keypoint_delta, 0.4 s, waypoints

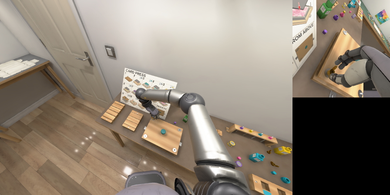R 53 601 356, -1 100 1, 80 1 -60, 19, tips 12 23 105, 20 55 105, 5 55 105, -8 34 55. Base. Head -5 49. Camera 1492, 0 75 66, 100 0 0

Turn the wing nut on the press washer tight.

R497500501499500455504499540t500500500i500499500m500500500r500500500 B500500500
